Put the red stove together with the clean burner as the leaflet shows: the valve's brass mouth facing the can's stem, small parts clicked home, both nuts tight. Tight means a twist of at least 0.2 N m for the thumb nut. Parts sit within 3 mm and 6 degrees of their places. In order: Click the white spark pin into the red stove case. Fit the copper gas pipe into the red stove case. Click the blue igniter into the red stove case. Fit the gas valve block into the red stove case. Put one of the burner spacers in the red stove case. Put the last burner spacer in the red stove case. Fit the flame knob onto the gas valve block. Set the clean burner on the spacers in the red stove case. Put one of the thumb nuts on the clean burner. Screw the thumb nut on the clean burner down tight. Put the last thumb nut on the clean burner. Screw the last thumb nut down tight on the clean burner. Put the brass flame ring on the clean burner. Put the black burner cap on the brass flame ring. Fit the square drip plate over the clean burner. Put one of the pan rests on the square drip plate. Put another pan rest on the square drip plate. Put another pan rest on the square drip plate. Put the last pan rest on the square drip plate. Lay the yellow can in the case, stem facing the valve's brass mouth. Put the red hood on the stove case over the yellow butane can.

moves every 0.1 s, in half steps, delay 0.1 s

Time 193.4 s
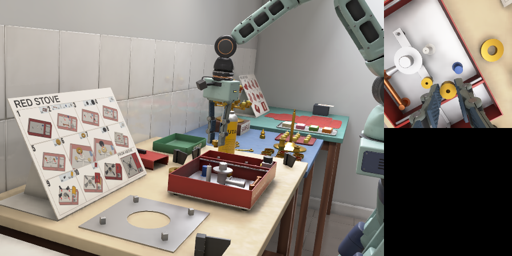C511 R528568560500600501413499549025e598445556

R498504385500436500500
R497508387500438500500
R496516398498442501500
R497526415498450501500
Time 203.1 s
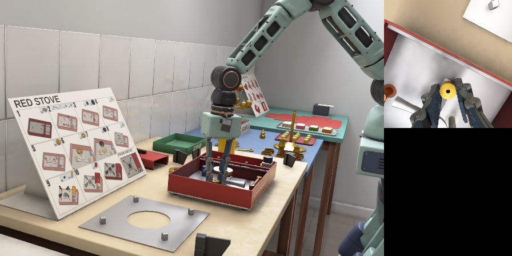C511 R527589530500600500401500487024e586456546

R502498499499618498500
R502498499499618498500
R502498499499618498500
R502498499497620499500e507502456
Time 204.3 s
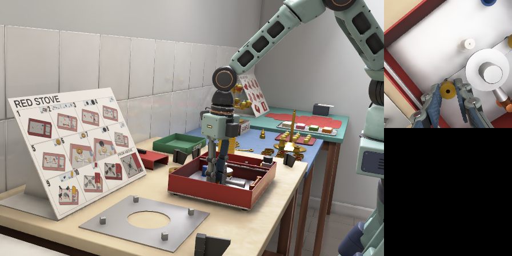C511 R527589530500600500576500565024e590458522

R501502497499618498500
R501502497499618498500
R501502497499616498500
R501502497499618498500e505522456
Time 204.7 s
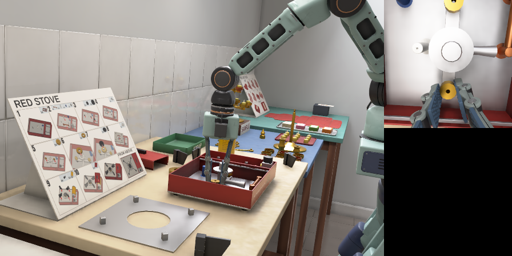C511 R527589530500600500598500482024e591461513

R501502497499618498500
R501502497499610498500
R501502497497598499500
R501502497497558499500
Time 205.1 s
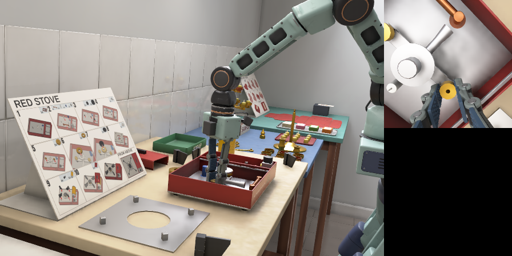C511 R527589530499600500544501410024e593466503

hold
hold
hold
R501500497499498496510
R501496497499490496500
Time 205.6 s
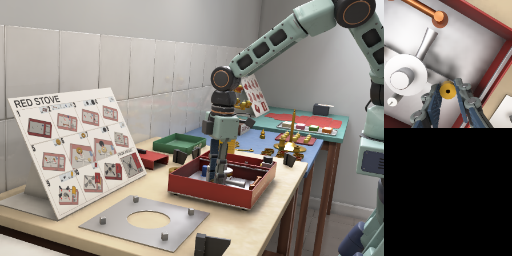C511 R527589530499600500536500407024e593467502

R502490499497450499500e499488515
R501484502498408501500
R501488504498388501500
R500492500498382501500
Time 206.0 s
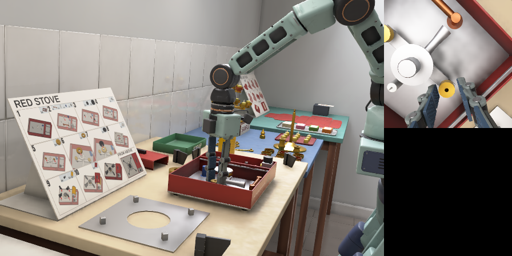C511 R527587530501600500566499425034e593465505

R498496501501384502500
R498498501501384502500
R501500502498384501500
R501498502498384501500
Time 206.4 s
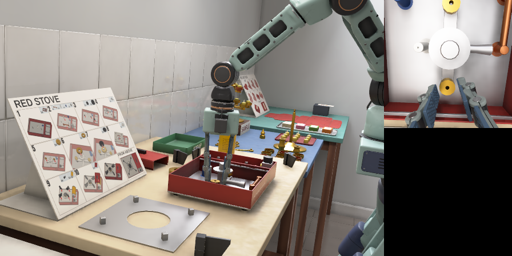C511 R527586530501600500599499514034e591458517

R500498500499386503500
R499498498499384503500e496490533
R500500500500382500500
R500500500500386500500
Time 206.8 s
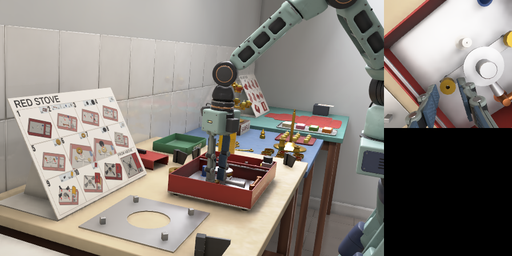C511 R527586530501600499553500585034e590456525

R501498502499388503500
R501498502499386503500
R500500500500384500500
R500500500500382500500
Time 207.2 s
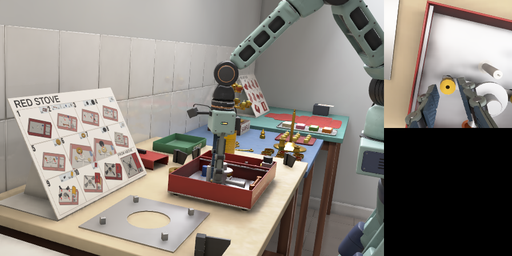C511 R527586530501600499469501595034e589454534

R500500500501386502500
R500498500499388503500
R500498500498386501500
R501500502500384500500e495502535
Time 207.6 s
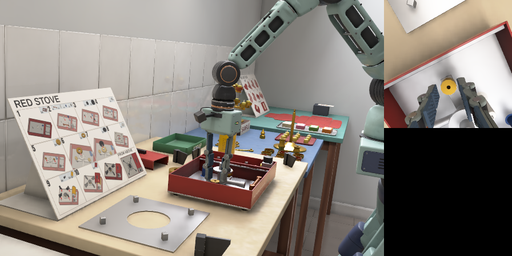C511 R527586530501600500412501548034e588454540

R500500500501384502500
R500500500501386502500
R501504502498384501500
R501508502498384501500
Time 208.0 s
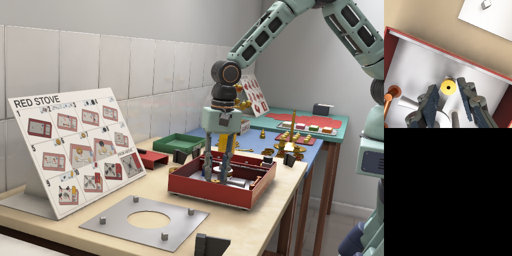C511 R527586530500600500412500453034e587455551

R500512500500384500500
R500514500501392502500e488516529
R498510501499434503500
hold
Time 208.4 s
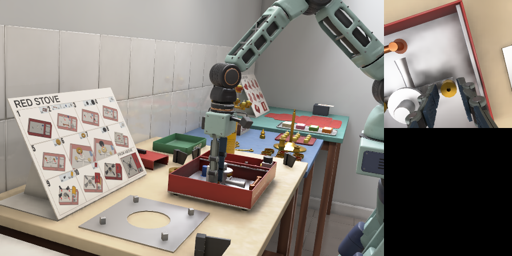C511 R527588530501600500473500404034e585458557

R503502501500498500500
hold
R500500500499502498480
R502500499
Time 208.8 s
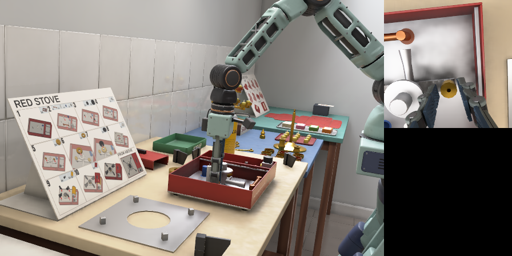C511 R527588530500600500477500403034e585458557

R501500497500508500500
R502500499500548500500
R500500500500594500500
R499500503501614497500
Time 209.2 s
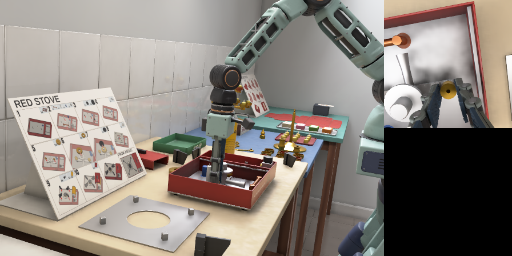C511 R527588530501600499462499407024e585457556

R501500502501620497500
R501500502501620497500
R501500502501618497500
R501500504501616497500e507496451
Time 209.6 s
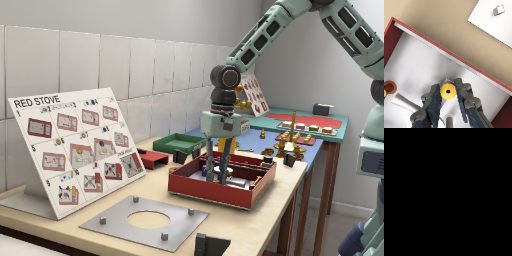C511 R527588529500600499402500480024e586455546

R503502503501618497500
R503502503503618495500
R503502503501620496500
R505502503501616496500
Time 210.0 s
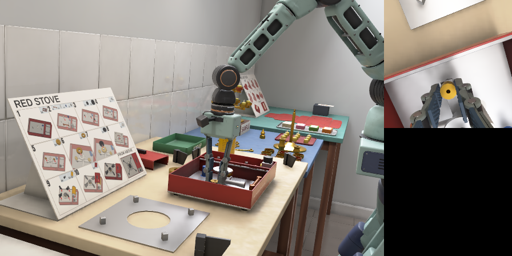C511 R527588530500600499424501565024e588455536

R505502503501616496500
R504502501501618496500
R506502500501618496500
R506502500499618496500e504510454
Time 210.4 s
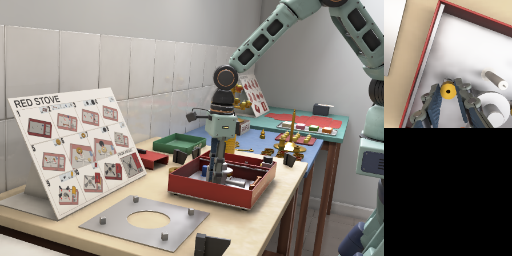C511 R526588530500600500501500600024e589456528

R506502498499618496500
R506502498501616496500
R505504496501618496500
R505504496501616496500
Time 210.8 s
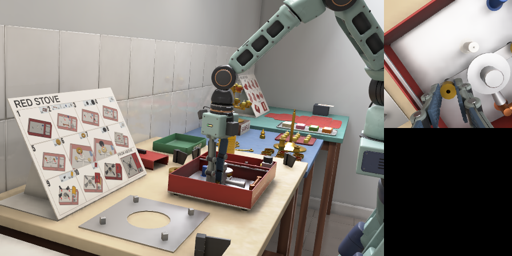C511 R526588531500600499579500562024e590459519

R505504496501616497500
R503504495501616497500
R503504495501620496500e505528452
R503504495501618496500
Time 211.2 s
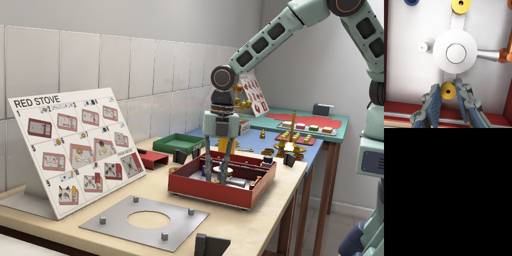C511 R527588531500600499597500477024e591463510

R501504496501614497500
R501504496499604498500
R499504496499588498500
R499504496499554498500
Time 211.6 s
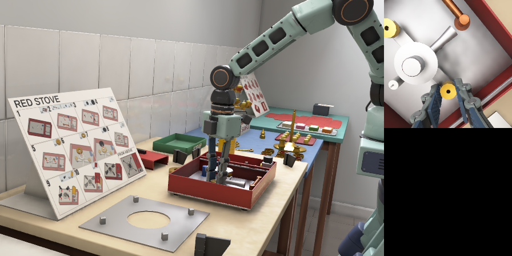C511 R527588531500600499550499414024e593467503

Re498512488
hold
hold
R499502498500498500510
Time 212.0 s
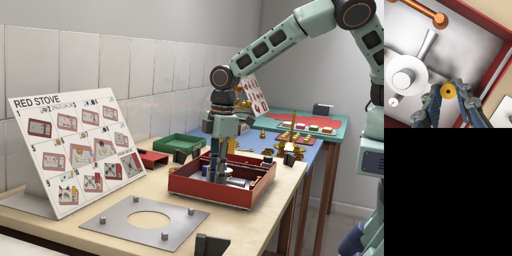C511 R527588530500600499536499407024e593468501

R497498499500490500500
R499492498500452500500
R500486500500410500500
R500488500500390500500
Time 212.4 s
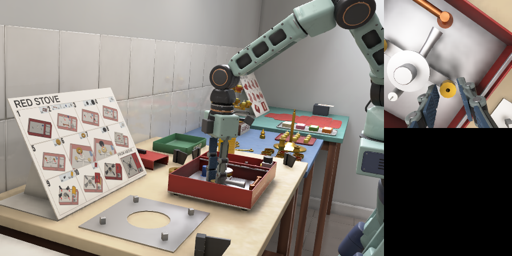C511 R527587530500600500550500413034e593467503

R500492500501384502500
R500498500501386502500
R500500500500386500500
R500500500500386500500e494486533
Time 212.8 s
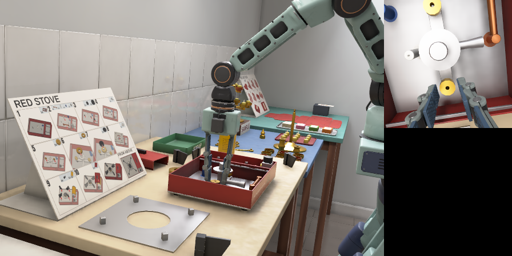C511 R527586530500600500600500491034e592460513

R499498498500386500500
R501500497500386500500
R500500500498388501500
R501500502500386500500
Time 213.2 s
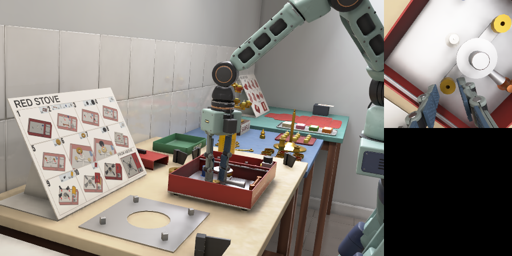C511 R527586530500600500571500570034e591457521

R500500500500386500500
R499500498500386500500
R498500501500386500500
R500498500500388500500
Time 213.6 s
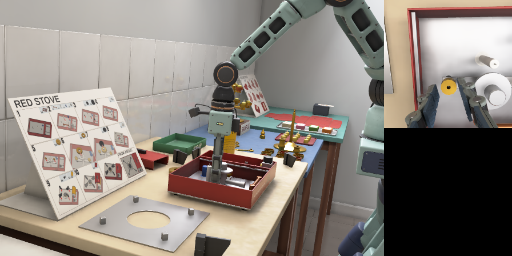C511 R527586530500600500493500600034e590455530

R500498500500388500500e496494533
R500500500500386500500
R500502500498384501500
R501500502498386501500
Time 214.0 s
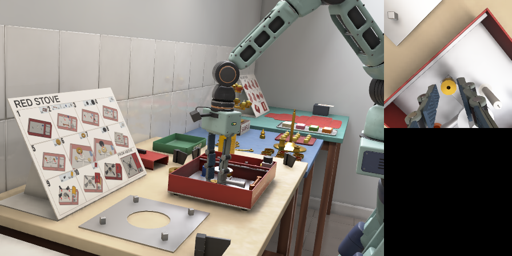C511 R527586530501600500419500559034e588454538

R501498502500388500500
R500500500501386502500
R500502500501388502500e495504531
R500504500500386500500
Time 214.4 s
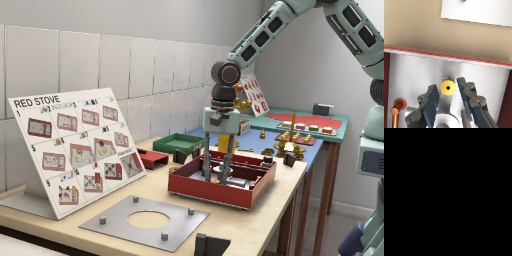C511 R527586530500600500401500488034e588454545

R500508500500386500500
R500514500500386500500
R502516499500396500500
R500510500500434500500
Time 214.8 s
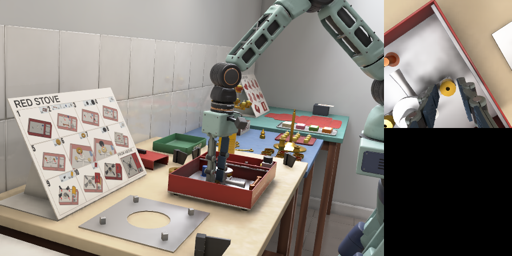C511 R527588530501600500445500417034e585457553

hold
hold
hold
R500498500500500500480
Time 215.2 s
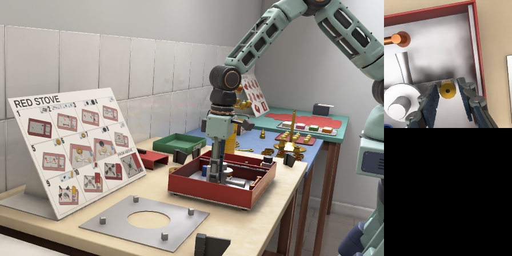C511 R527589530501600500471500404034e584458556

R500498500500508500500
R500498500500550500500
R502500499500594500500e507488462
R502500499500614500500
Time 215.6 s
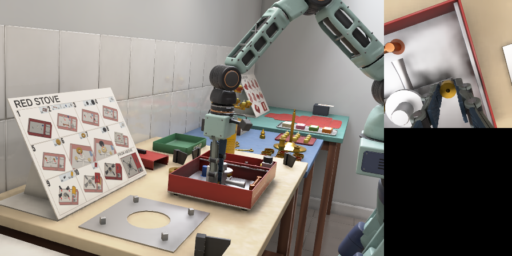C511 R527589530500600500439500421024e585457552

R502500499500618500500
R502500499500618500500
R502500499499616498500
R502500499499618498500
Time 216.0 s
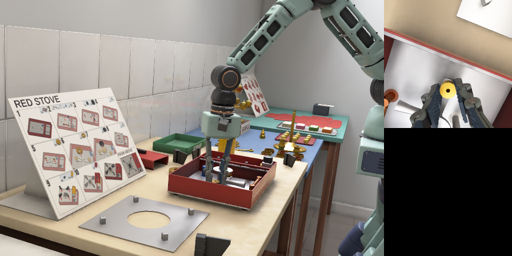C511 R527589530500600500401500487024e586455546

R502500499499616498500e508500453
R502500499499618498500
R502502499499620498500
R502502499499618498500
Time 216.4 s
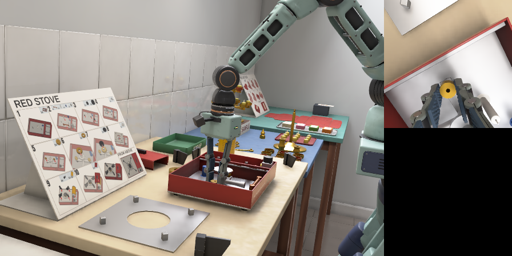C511 R527589530500600500435500576024e588455534

R502502499499618498500
R502502499499616498500
R502502499499618496500
R502502499499618496500
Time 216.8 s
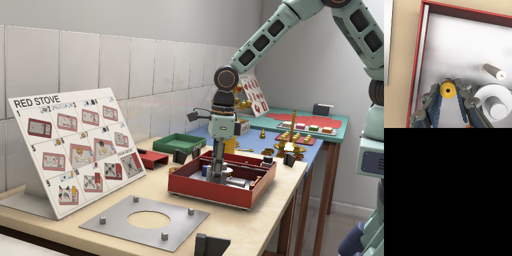C511 R527589530500600500518500598024e589457526

R502502499499620498500e504514454
R504502499500618500500
R504502499499618498500
R502504499499618498500
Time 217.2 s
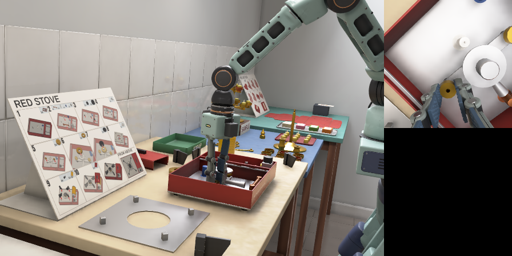C511 R527589530500600500582500558024e590459519

R502504499499620498500
R502504499499620498500e506524454
R502504499501616497500
R502504499501616497500
